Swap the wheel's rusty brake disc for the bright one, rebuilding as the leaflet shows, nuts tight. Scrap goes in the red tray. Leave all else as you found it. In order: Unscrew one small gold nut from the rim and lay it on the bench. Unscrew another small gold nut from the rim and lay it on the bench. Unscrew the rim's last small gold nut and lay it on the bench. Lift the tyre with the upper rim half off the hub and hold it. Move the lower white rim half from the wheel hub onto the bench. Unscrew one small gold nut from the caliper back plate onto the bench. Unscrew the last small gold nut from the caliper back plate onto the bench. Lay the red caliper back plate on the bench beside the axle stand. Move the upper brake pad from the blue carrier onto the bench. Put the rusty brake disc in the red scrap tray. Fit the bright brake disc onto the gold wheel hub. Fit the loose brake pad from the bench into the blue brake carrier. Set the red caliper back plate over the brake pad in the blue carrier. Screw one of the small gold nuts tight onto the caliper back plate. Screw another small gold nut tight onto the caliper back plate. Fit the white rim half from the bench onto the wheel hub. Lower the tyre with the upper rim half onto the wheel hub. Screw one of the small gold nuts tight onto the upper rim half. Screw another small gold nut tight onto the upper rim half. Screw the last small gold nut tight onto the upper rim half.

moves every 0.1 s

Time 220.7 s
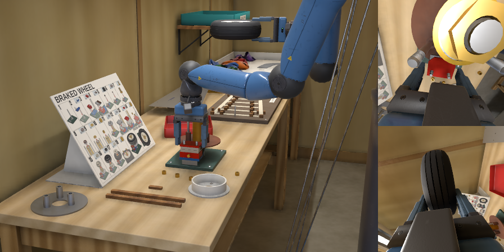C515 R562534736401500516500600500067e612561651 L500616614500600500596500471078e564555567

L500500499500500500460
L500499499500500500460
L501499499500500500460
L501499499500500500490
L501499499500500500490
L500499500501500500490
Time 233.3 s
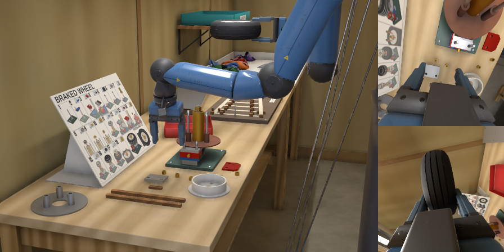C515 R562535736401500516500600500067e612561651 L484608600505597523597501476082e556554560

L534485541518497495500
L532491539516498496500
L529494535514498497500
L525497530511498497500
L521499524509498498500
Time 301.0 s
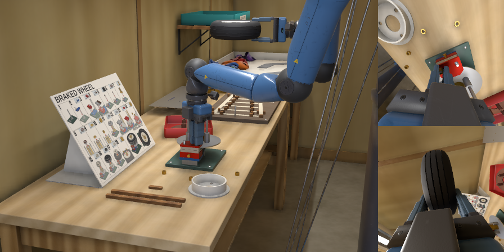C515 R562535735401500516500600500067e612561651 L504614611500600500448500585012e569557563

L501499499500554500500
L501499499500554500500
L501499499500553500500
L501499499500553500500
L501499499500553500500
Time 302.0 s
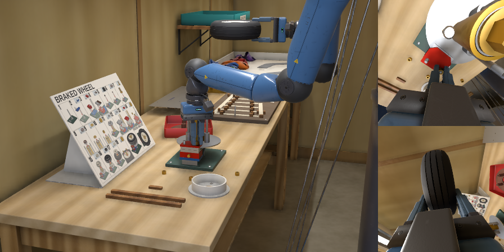C515 R562535736401500516500600500067e612561651 L504614611500600500599500510012e569557563

L501499499500553500500
L500499499500553500500
L500499499500554500500
L500499499500553500500
L500499499500553500500
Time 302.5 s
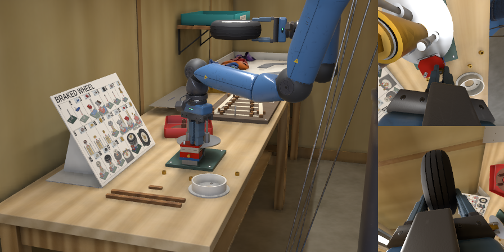C515 R562535736401500516500600500067e612561651 L504614611500600500562500422012e569557564

L500499499500553500500
L500499499500553500500
L500499499500550500500
L500498499500531500500
L501498499500511500500
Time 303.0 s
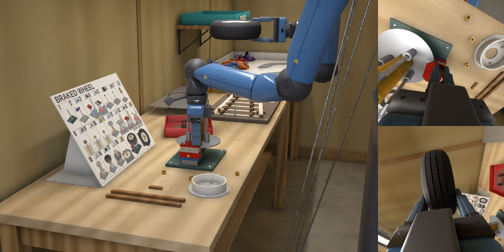C515 R562535736401500516500600500067e612561651 L504614611500600500489500401012e568557564

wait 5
L501497499
hold
hold
L501497499500500500510
L501497499500500500506
hold
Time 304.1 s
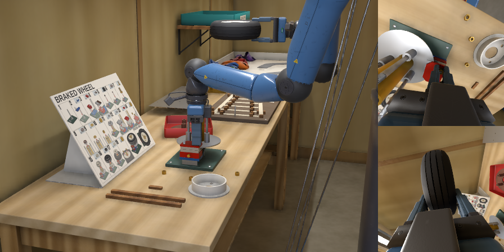C515 R562535736401500516500600500067e612561651 L504614611500600500489500401012e569557563

hold
hold
hold
L501500499500488500500
L501500499500467500500
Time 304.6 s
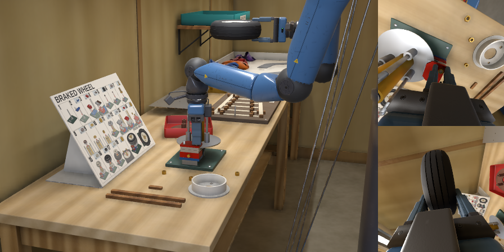C515 R562535736401500516500600500067e612561651 L504614611500600500496500400018e569557563

L501500499500452500500
L500500499500447501500
L500499499500447501500
L501499499501447500500
L501500499501447500500
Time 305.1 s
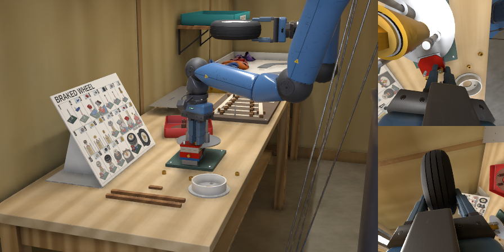C515 R562535736401500516500600500067e612561651 L505614611500600500580500439018e569557563

L500500499500447500500
L500499500500447500500
L501499500500447500500
L501499499500447500500
L501499499500447500500
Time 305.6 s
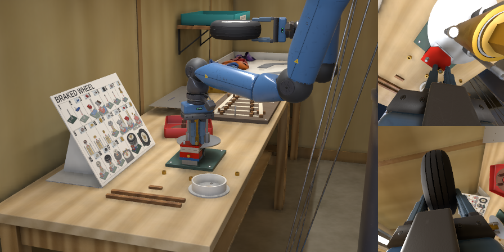C515 R562535736401500516500600500067e612561651 L505614611500600500594500535018e569557563

L500499499500446500500
L500500499501447500500
L500500499501447500500
L501499499500447500500
L501499499500447500500
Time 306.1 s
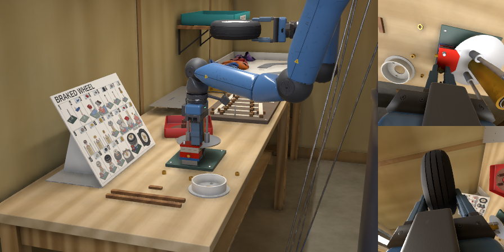C515 R562535736401500516500600500067e612561651 L504614611500600500521500598018e569557563

L500499500500447500500
L500500499500447500500
L501500499501447500500
L501500499501447500500
L500499499500447500500
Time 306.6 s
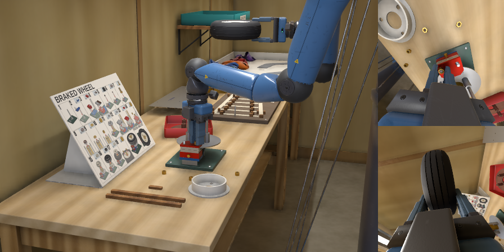C515 R562535736401500516500600500067e612561651 L505614611500600500428500570018e569557563

L500499499500447500500
L501499499500447500500
L501499499500447500500
L500500500500446500500
L500500500500458500500
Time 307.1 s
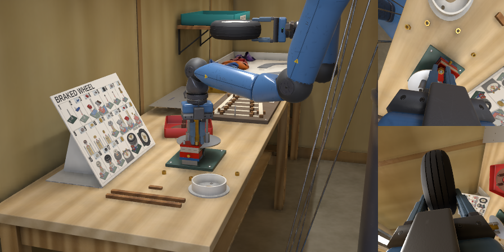C515 R562535736401500516500600500067e612561651 L504614611500600500403500476018e569557563

L501499499500480500500
hold
hold
L500500499500501500482
hold
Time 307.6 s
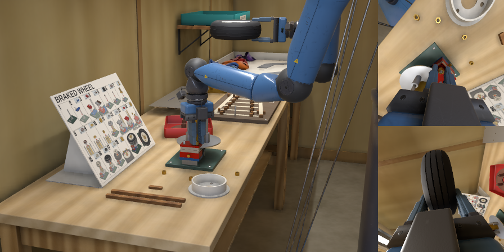C515 R562535736401500516500600500067e612561651 L504614611500600500408500460018e569557563

hold
hold
L501499500
hold
L501499500501512500500
L501499500501533500500
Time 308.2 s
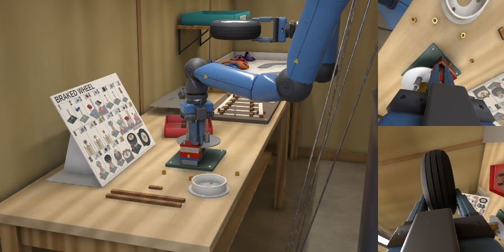C515 R562535735401500516500600500067e612561651 L504614611500600500404500474012e569557563

L501499500500548500500
L501499500500552500500
L501499500501553500500
L501499500501553500500
L501499500500553500500
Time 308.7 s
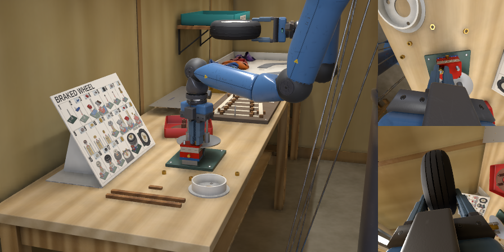C515 R562535735401500516500600500067e612561651 L504614611500600500425500566012e569557563

L501499500500553500500
L502499499501553500500
L502499499501553500500
L502499499500554500500
L502499499500554500500
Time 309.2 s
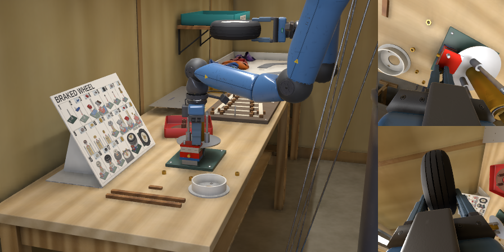C515 R562535736401500516500600500067e612561651 L504614611499600500516500599012e569557563

L502499499500553500500
L502499499500553500500
L502499499500553500500
L501499499500553500500
L501499499499553500500
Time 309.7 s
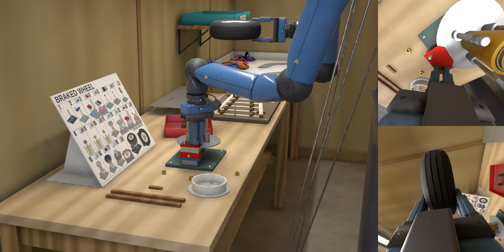C515 R562535736401500516500600500067e612561651 L504614611500600500592500539012e569557563

L501498499500553500500
L501498498500553500500
L501498498500553500500
L501498498500553500500
L501498498500553500500
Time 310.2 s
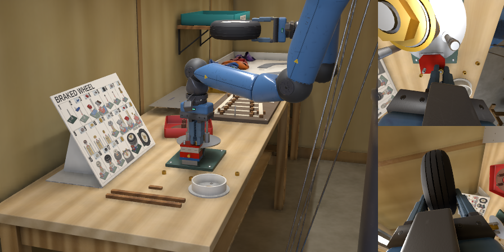C515 R562535736401500516500600500067e612561651 L504614611500600500582500443012e569557563

L501498499500553501500
L501498499500553501500
L500498499500553500500
L500498499500553500500
L500498499500541501500
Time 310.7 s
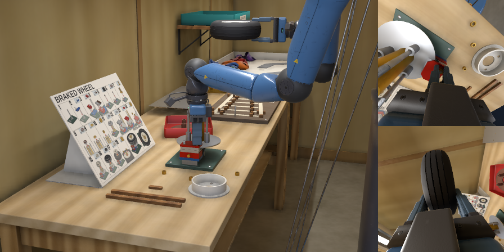C515 R562535736401500516500600500067e612561651 L504614611500600500499500400012e569557563

L501498499500520500500
hold
hold
L501498499500500501510
L501498499500500501506
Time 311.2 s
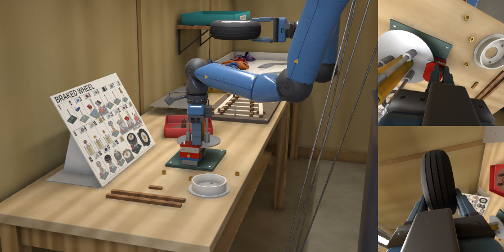C515 R562535736401500516500600500067e612561651 L504614611500600500489500401012e569557563

hold
hold
hold
hold
L500500499500496500500
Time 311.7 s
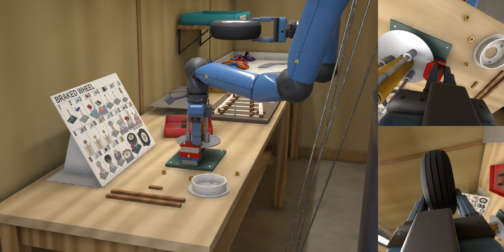C515 R562535736401500516500600500067e612561651 L505614611500600500490500401018e569557563

L500500499500478500500
L500500499500458500500
L501499499501449500500
L501499499501447500500
L501499499500447500500
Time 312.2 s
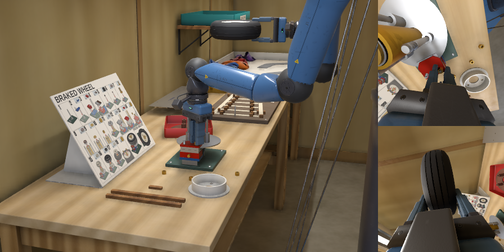C515 R562535736401500516500600500067e612561651 L505614611500600500566500425018e569557563

L500500499500447500500
L500500500500447500500
L501499499500447500500
L501499499500447500500
L501500499500447500500
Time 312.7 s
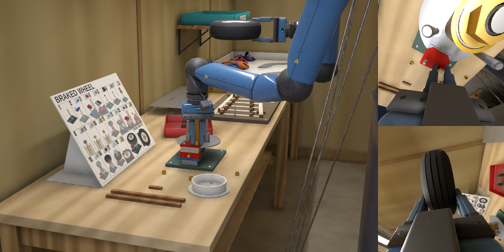C515 R562535736401500516500600500067e612561651 L505614611500600500599500515018e569557563

L500499499501447500500
L500499499501446500500
L501500499500447500500
L501500500500447500500
L500499500500447500500
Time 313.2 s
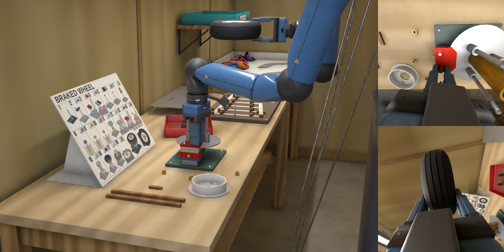C515 R562535736401500516500600500067e612561651 L505614611500600500540500592018e569557563

L500499499500447500500
L501499499501447500500
L501499499501447500500
L500500499500447500500
L500500499500447500500
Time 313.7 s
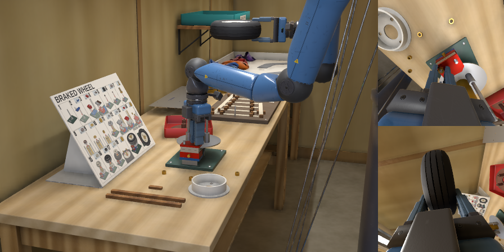C515 R562535735401500516500600500067e612561651 L504614611500600500444500583018e569557563

L501499499500446500500
L501499499500447500500
L500499499500447500500
L500500500500447500500
L501500499501447500500
